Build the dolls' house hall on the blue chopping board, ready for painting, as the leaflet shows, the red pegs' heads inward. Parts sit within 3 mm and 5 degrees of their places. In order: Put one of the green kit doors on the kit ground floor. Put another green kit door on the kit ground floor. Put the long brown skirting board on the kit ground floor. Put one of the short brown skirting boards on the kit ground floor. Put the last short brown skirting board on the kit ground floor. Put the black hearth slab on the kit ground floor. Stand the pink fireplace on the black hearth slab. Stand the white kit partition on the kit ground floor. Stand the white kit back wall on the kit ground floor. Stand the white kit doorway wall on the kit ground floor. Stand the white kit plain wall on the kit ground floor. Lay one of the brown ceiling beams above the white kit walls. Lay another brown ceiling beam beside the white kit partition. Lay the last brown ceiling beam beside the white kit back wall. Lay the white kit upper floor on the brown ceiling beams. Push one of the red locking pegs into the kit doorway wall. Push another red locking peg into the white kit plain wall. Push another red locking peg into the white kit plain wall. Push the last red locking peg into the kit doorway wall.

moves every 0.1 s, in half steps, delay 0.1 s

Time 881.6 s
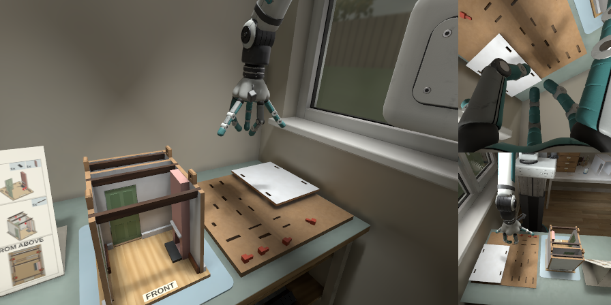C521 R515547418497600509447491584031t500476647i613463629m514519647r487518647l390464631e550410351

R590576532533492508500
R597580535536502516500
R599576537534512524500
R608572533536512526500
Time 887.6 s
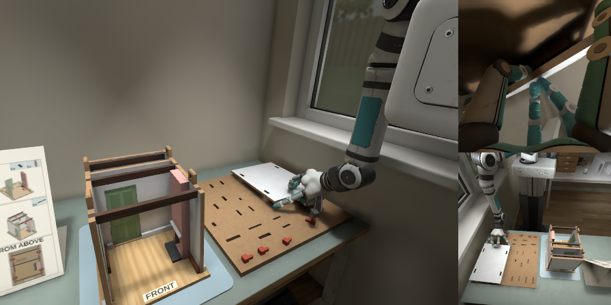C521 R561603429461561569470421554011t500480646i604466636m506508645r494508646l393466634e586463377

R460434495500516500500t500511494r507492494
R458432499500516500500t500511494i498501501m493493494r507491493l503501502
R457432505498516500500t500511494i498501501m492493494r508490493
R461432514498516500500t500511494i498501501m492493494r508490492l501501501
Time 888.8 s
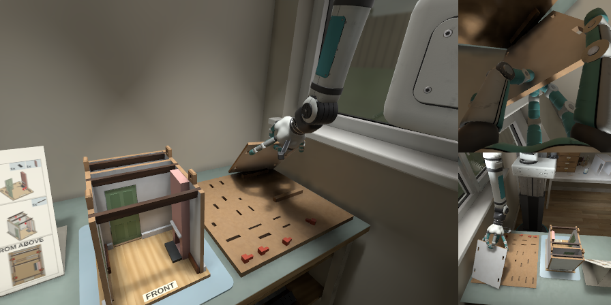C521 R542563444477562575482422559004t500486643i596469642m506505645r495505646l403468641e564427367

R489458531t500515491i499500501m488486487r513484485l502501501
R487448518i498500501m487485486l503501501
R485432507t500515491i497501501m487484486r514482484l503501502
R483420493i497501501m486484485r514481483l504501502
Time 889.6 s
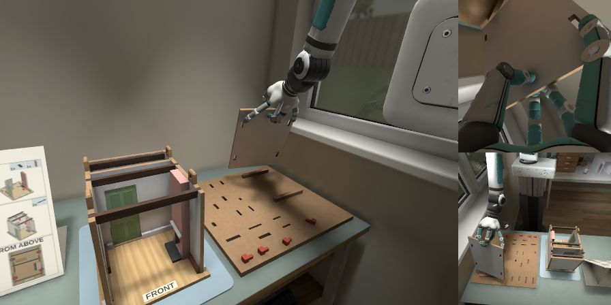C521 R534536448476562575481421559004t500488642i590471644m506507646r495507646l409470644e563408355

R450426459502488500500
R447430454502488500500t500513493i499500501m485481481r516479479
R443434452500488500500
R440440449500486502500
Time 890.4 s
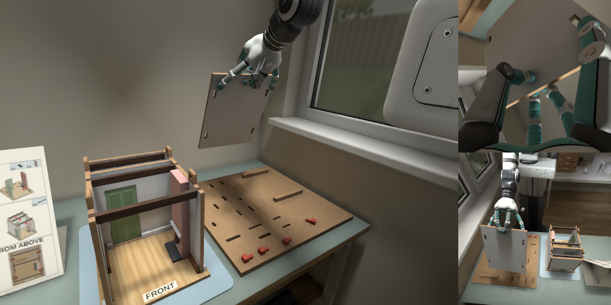C521 R508509428464562569471422555004t500487643i589471645m506506646r495506646l410471645e560388331

R431462440500492500500
R429466439500494500500t500512494m484481480
R427470439500494502500
R427476439500496502500
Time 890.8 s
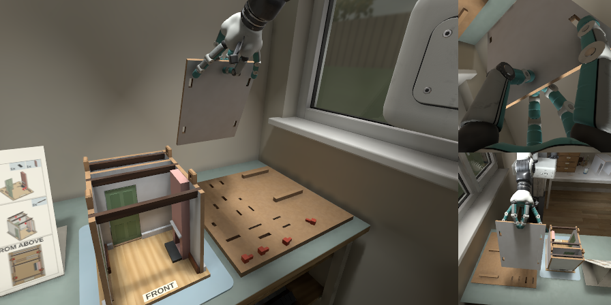C521 R492501415461563567467423554004t500487643i589471645m506506646r495506646l410471645e558384321

R427480439498498500500
R426484437t500511494m484480480r517478478
R426486437498500500500
R425486438496500499500
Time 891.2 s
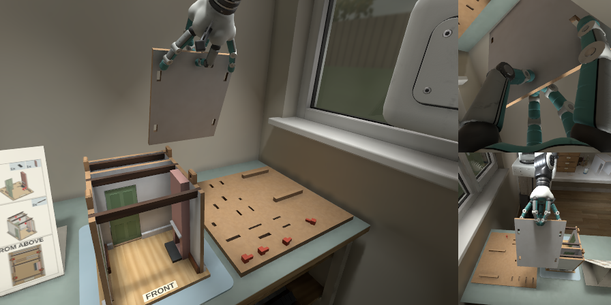C521 R473498399460565565466424555004t500486643i589471645m506506645r495506646l410471645e552383313

R433484444496500499500
R461490465
R490494488
hold
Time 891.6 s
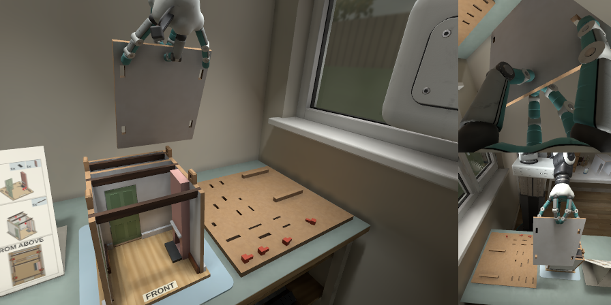C521 R461496390461567563465426557004t500485644i589471645m506505645r495505646l410471645e549384310

hold
R504496499
hold
R488494490498500498500
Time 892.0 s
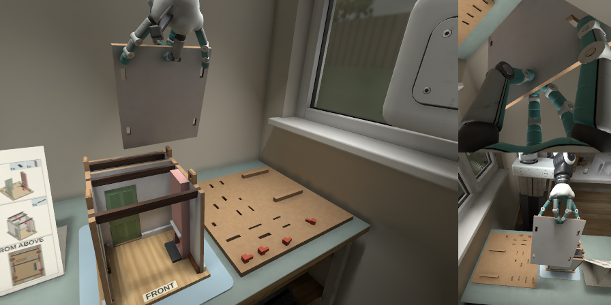C521 R462496390461567563465426557004t500485644i589471645m506505645r495505646l410471645e549384311

R464488476494500497500t500512494m483481479r516479477
R449486465491500494500
R447486467489500492500
R450486471487500492500
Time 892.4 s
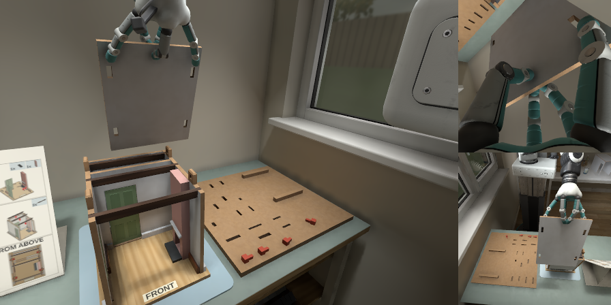C521 R455495386463571560463429560004t500484644i589471645m506504645r495504645l410471645e546385310

R455486478485500491500
R459486481483498491500t500515492m484483481r516481479
R466488484485498493500
R476490488489500496500m487487487
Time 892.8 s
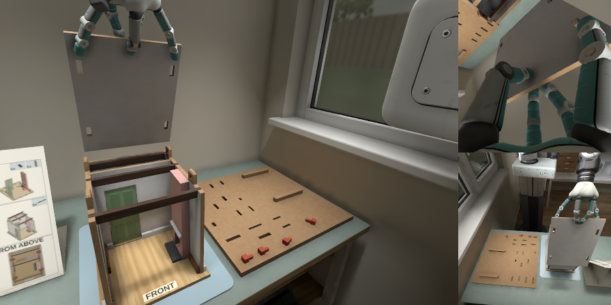C521 R443493380469581550457441569004t500483645i589471645m506503644r495503644l410471645e540389310

R487492492494500497500
hold
hold
R504494499
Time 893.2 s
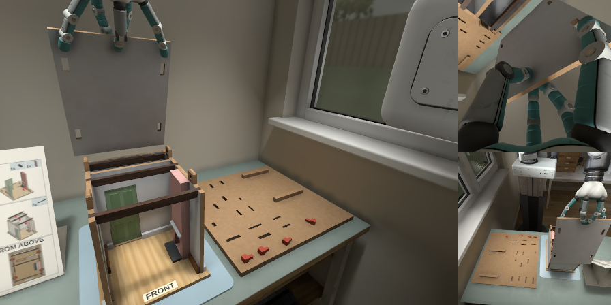C521 R440493379471584547456445571004t500483645i589471645m506503644r495503644l410471645e538390311

hold
hold
hold
R506494499
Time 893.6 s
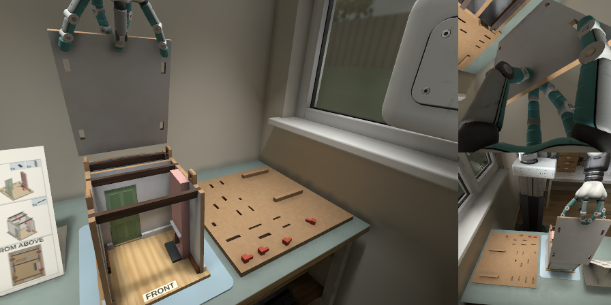C521 R440493379471584547456445571004t500483645i589471645m506503644r495503644l410471645e538390311

hold
hold
R504496499500500500500
hold
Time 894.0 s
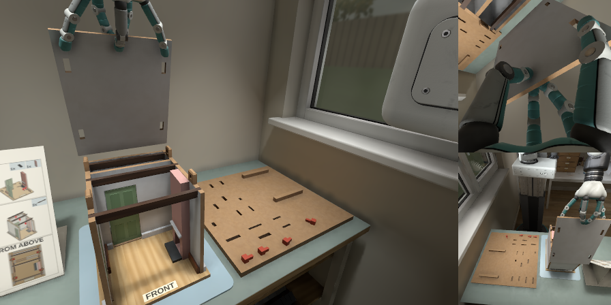C521 R440493379471584547456445571004t500483645i589471645m506503644r495503644l410471645e538390311

R504496499
R505500497
R505504495
R505508493
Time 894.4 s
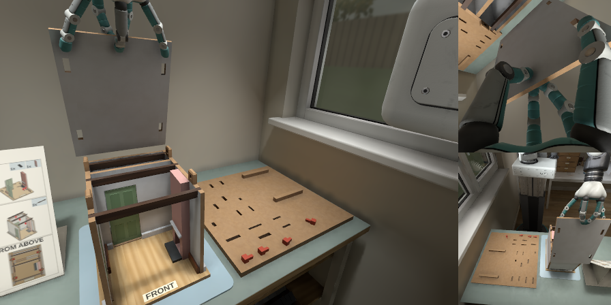C521 R440493379471584546456445571004t500483645i589471645m506503644r495503644l410471645e538390311

R505510493
R505510493
R503508492
R503506492
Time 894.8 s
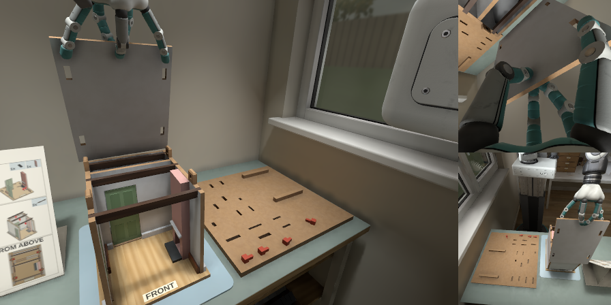C521 R441497377472584546456446571004t500483645i589471645m506503644r495503644l410471645e537390311

R505504495
R505500497
hold
hold
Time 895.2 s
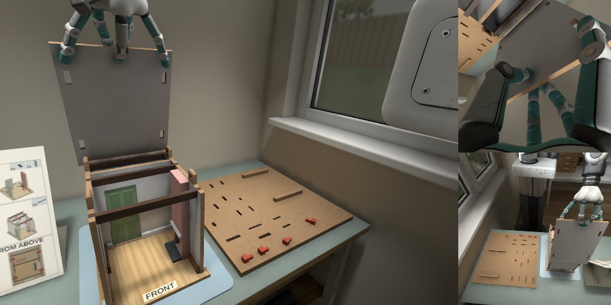C521 R441498377471584546456445571004t500483645i589471645m506503644r495503644l410471645e537391311

R509496495
R512496492
R512494488
R513496486
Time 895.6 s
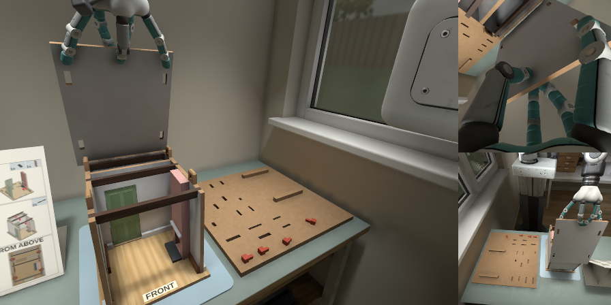C521 R441498376471584546456445571004t500483645i589471645m506503644r495503644l410471645e537390310

R516502478502502502500
R521508471503502505500
R527512462505502505500
R530516454505502505500
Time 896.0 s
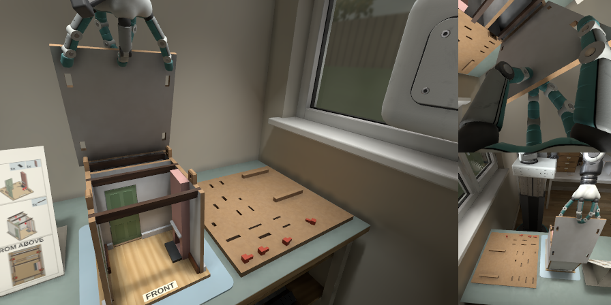C521 R444500372471583548457444571004t500483646i589471645m506503644r495503644l410471645e539388308

R533520451505502505500t500517491r516480480
R533522451505500505500t500521487r513486487
R532526453506500503500t500519489r515483483
R530530456506500503500
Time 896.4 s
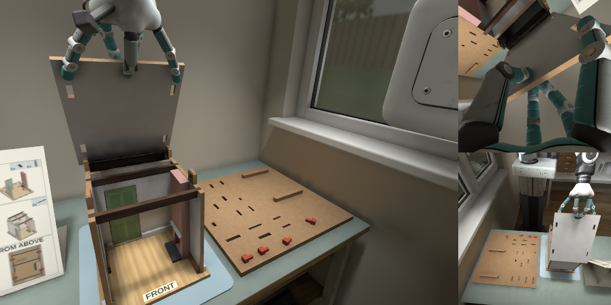C521 R450505362468580551460440569003t500482646i589471645m506502643r495502644l410471645e542386304

R529532458507500505500t500521487r513486487
R529534458507500505500t500522486
R527536460505500505500
R527540462505500505500t500519488r515483482
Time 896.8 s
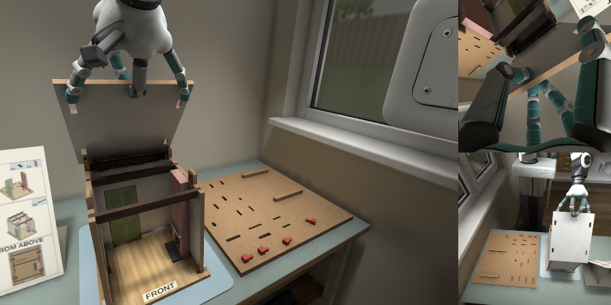C521 R456513352465576555462435565003t500482646i589471645m506501643r495501644l410471645e540386300

R526544464505500505500t500522486r513486486
R524544466506500503500
R522542469504500503500r513487487
R519540473503500505500
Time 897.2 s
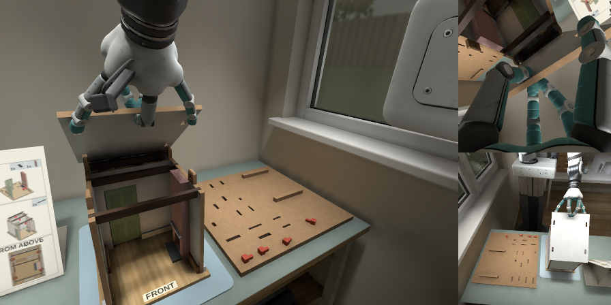C521 R461522346463572558463431563004t500481647i589471645m506501643r496501644l410471645e535389299

R518534479504500503500
R513522484
R508510491m486489489
hold
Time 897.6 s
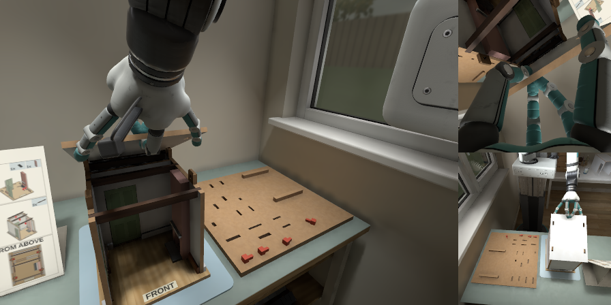C521 R463530341462570561465428560004t500480647i589470645m506501643r496501644l410471645e529393297

hold
Rt500524484
R504498499
R507500497500500500500
R509504495
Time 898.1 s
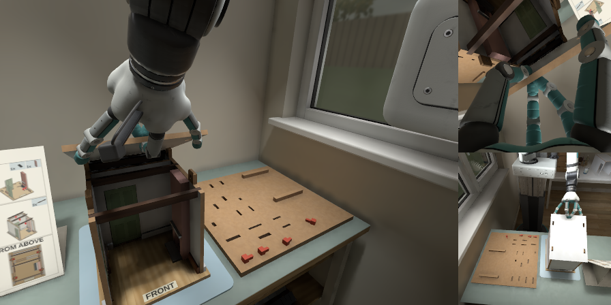C521 R463530341462570560465428560004t500480647i589470645m506501643r495501644l410471645e529393297

R510512491500500502500
R510518490
R510524488500500500500
R510528488500500500500
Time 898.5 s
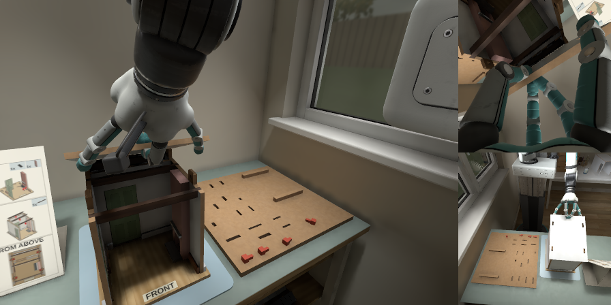C521 R465533340461568561466427559005t500480647i589469645m506501643r495501644l410471645e525396296

R510528488
R510528490496500499500t500523486m485487485r514485484
R510530491t500527482m487489488r513487487
R510530491t500528481
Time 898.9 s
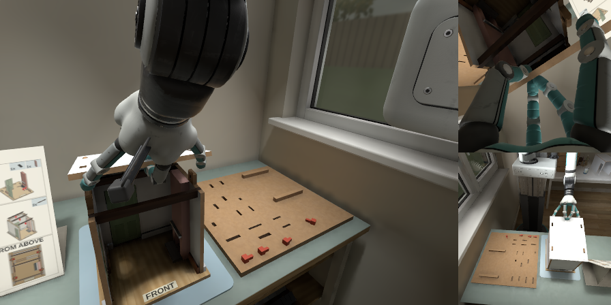C521 R466540338460568562466426558005t500478648i589468645m506501643r495501643l411470645e520401295

R507528493494500497500
R505522495
R505512497
hold
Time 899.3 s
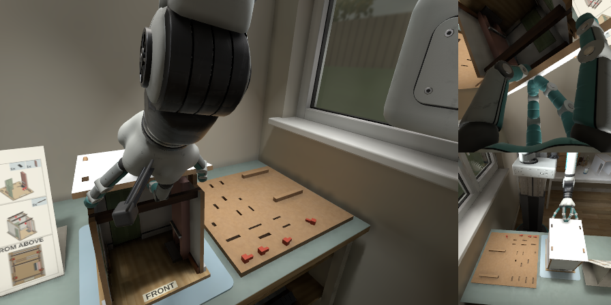C521 R467545336460567562466426558006t500478648i589468645m506501643r496502644l411470645e517404295

R504502499
hold
hold
R504504499
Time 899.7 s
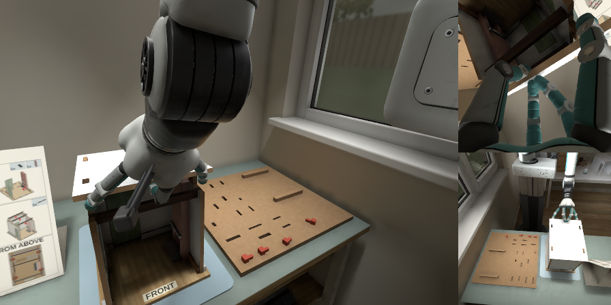C521 R467546336460567563466426558006t500478648i589468645m506501643r496502644l411470645e517405295

R504510499
R504512499
R502512500
R504510501492500497500
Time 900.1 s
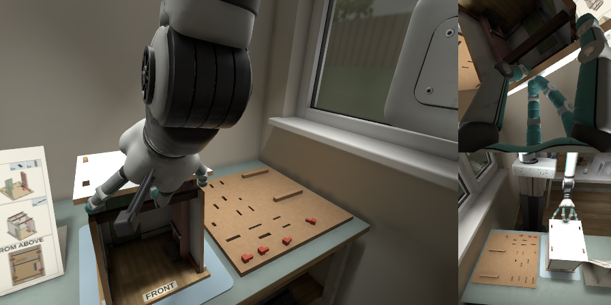C521 R467547336460567562466426558007t500478648i589468645m506502643r496502644l411470645e515406295

R504510499
R504512499
R502512500492500497500
R502510500
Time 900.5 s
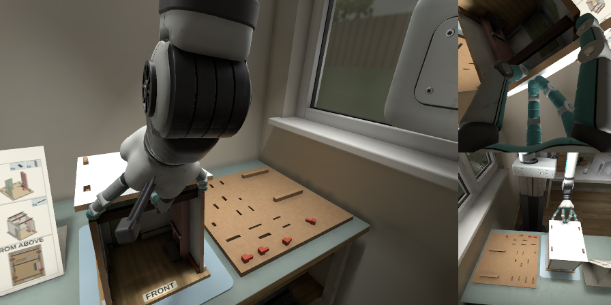C521 R467550336460567562466426558007t500477648i589468645m506502643r496503644l411470645e514408295

R504510501
R504512501
R502512500
R502512500492500497500
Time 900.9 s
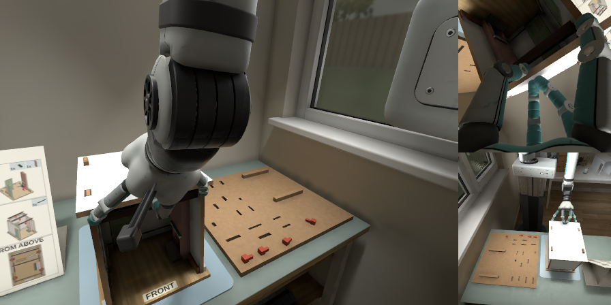C521 R467552336460568562466426558008t500476649i589468645m506502643r496503644l411470645e512410295

R502510500
R502512500
R502512500
R502512502
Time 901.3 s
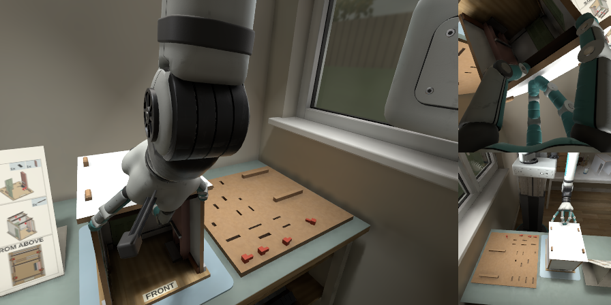C521 R467555335460568562465427559009t500475649i589468645m506503643r496503644l411470645e511412295

R504510503
R504506501492500497500
hold
hold
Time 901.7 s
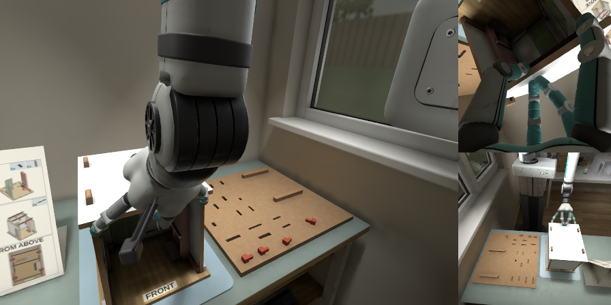C521 R467556335460568562465427559009t500475649i589468645m507503644r496504644l411470645e510413295

R502498500500500500500
hold
R502498500
hold
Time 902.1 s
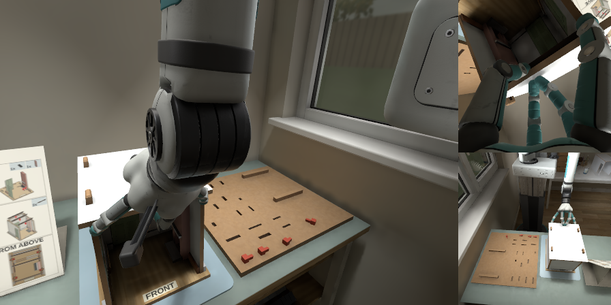C521 R467556335460566563466425557009t500475649i589468645m506503644r496504644l411470645e509414295

hold
hold
R502498500500500500500
Rm487487487r511485486
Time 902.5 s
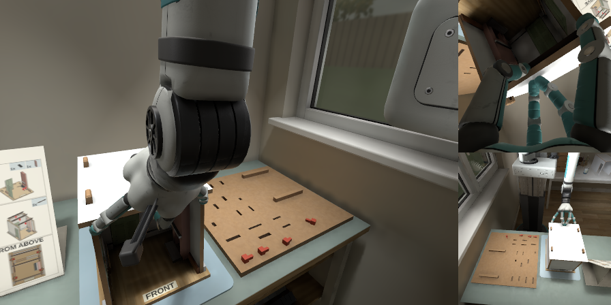C521 R467556336460566563466425557009t500476649i589468645m506503644r496504644l411470645e509414294

Rr512484486
R502498500m488486487r511484486
R502500500t500527484m490488489r509486488l500501500
R502502500490500496500t500512495i500501500m498495496r502494496
R502504502485500493500t500499500i500501500m503500500r497500500l501500500
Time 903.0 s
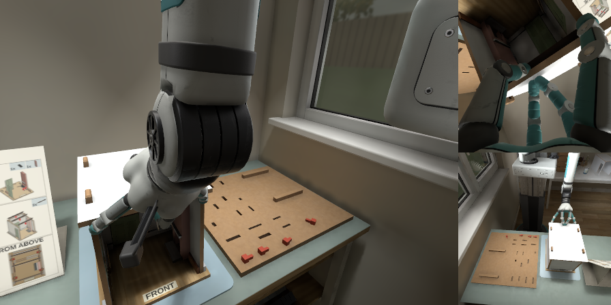C521 R467556335459565564467424556009t500476649i589468645m506503644r496504644l411470645e509414294

R502504502i500501500m504500500r496500500l500500501
Rt500500499i500501500m504501500r495501500l500501500
Rm503501500l500501500
Rt500499499m503502500r496501500
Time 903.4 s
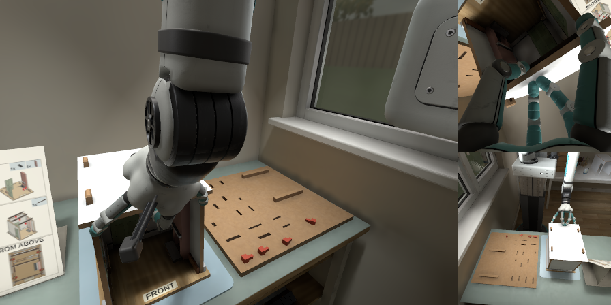C521 R467557335461570560465428560014t500473649i589468645m509504643r494505644l410470645e510413296

R504500501498500500500t500496499i505500498m505507502r493506502l494498497
Rt500493498i512499494m509516503r489515503l487496492
Rt500493499i518497489m508517503r487521503l485496491
R502498500t500495499m506513501r492514501l485496490
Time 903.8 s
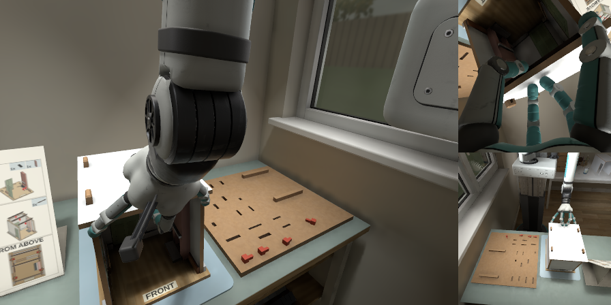C521 R467557336461570559464429561028t500469648i594468643m514512645r488512645l405469642e511413297

Rt500499500i512497491m503507501r496507501l489497491
Rt500501499i508498494r500501500l493498494
Rt500503499m500502500
Rt500503500i502499498m499501500l497499498
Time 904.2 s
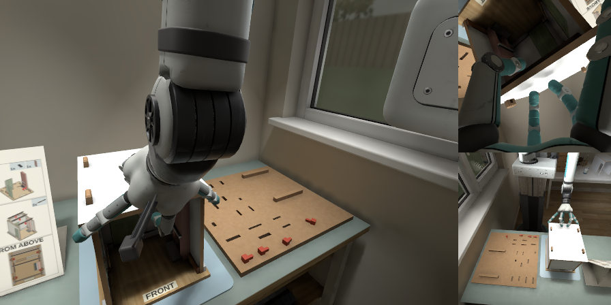C521 R467557336461571559464429561049t500466647i611464631m519524646r480525647l390464632e511413297

hold
Rr501500500
Rt500501500
Rl499500499
hold
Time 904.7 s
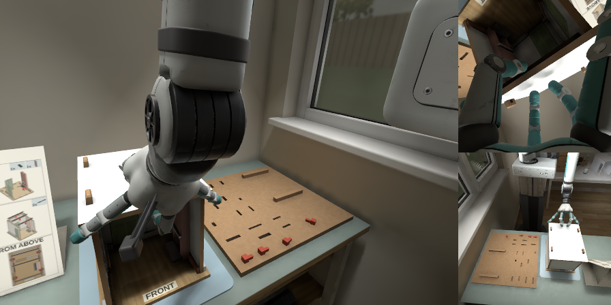C521 R467557336461571559464429561046t500469647i612464630m519525646r481525646l389464631e511413297

hold
R511500486l498499498
R518500469
R529498450
R536498443498500500500
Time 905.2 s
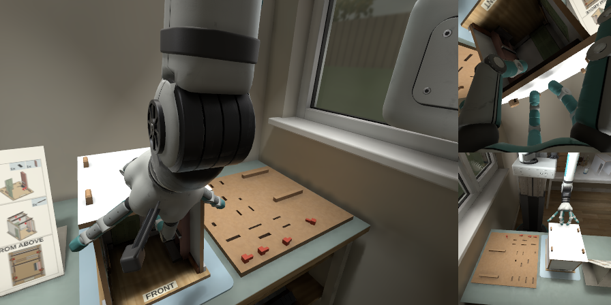C521 R470557330461570559464429561046t500469647i612464630m519525646r481525646l387463629e510412292

R534500453494502501500
R529502473487504504500
R532506493473506505500
R537508508461510505500
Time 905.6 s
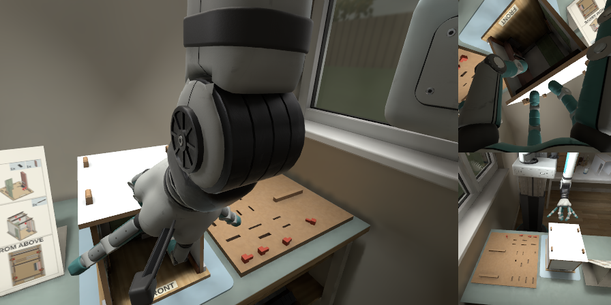C521 R476558322461574555466433567046t500469647i612464630m519525646r482525646l387463629e512411288

R551506521453514500500
R567506526450518496500
R586502529451522490500
R607500528454524482500
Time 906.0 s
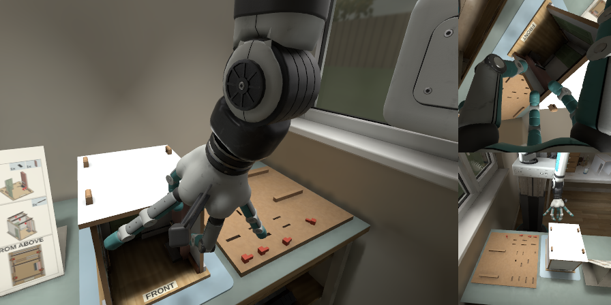C521 R488560326467589530476461589046t500469647i612463630m519525646r482525646l387463629e519404302

R609500525461526477500
R598502521472524477500
R588504517476522474500
R591508516475524469500
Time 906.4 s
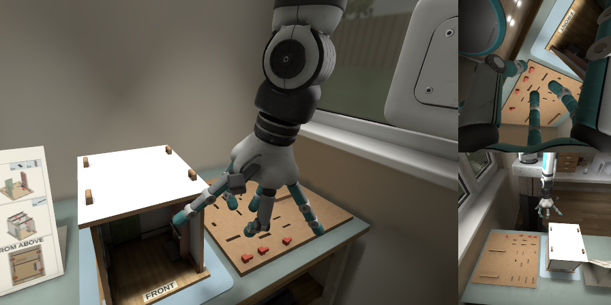C521 R513561331489599508491491599046t500469647i612463630m519525646r482525646l387463629e532398320

R585506513476524472500
R572502506480520476500
R555502509483518483500
R537504523490518490500
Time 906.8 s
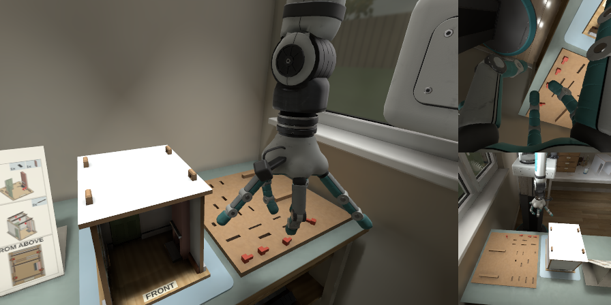C521 R528562333506600494506506600046t500469647i612463630m519525646r482525646l387463629e536398327

R527510545495522495500
R526518571498528498500
R534526597502536500500
R544530611506540501500
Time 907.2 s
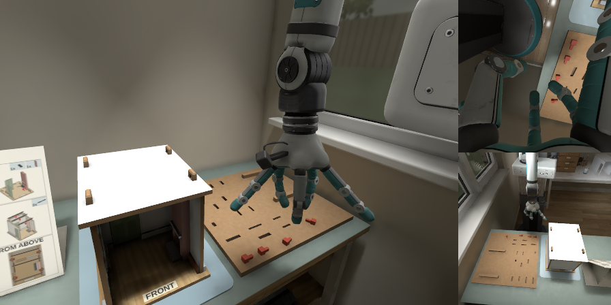C521 R534565345507599488525510596046t500469647i612463630m519525646r482525646l387463629e541402337

R553532617510540502500
R562532614510540502500
R571534609510538504500
R580538603512536502500
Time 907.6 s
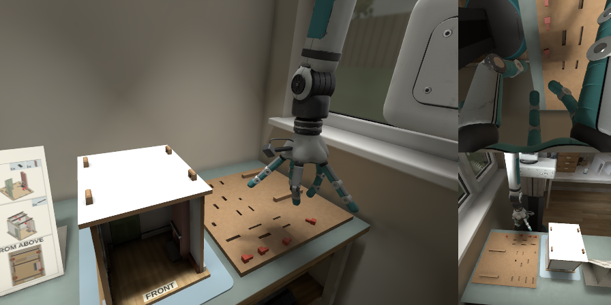C521 R546572371503600491553506585046t500469647i612463630m519525646r482525646l387463629e552410353

R585544594512536502500
R587552584510534502500
R580562566508528499500
R561568547506520499500
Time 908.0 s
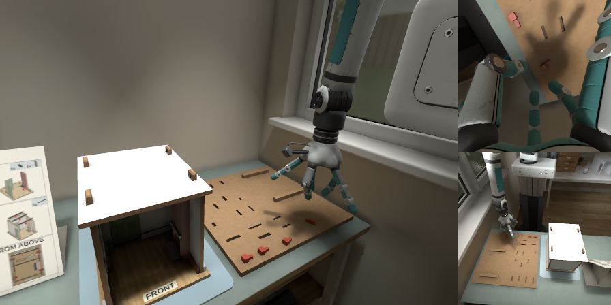C521 R566585392500600498574502567046t500469647i612463630m519525646r482525646l387463629e570424367

R538572525504512499500
R517574509
R502568498
R499552494
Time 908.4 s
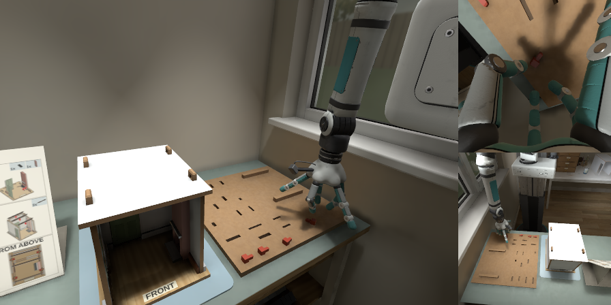C521 R571601396500600499578501563046t500469647i612463630m519525646r482525646l387463629e574439374

R501530494
R501510496502500500500
R500500498
hold
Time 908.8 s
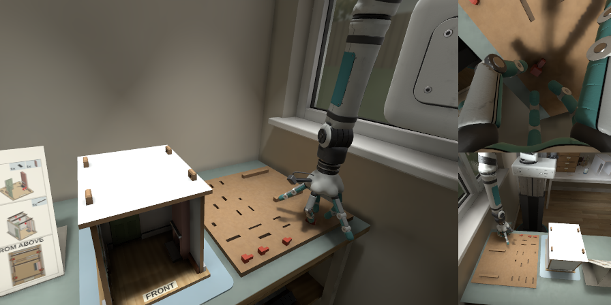C521 R571605395500600500578500563046t500469647i612463630m519525646r482525646l387463629e573443375

hold
hold
hold
R498498500
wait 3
R503506496500506500500t500503500m498498500r502498500
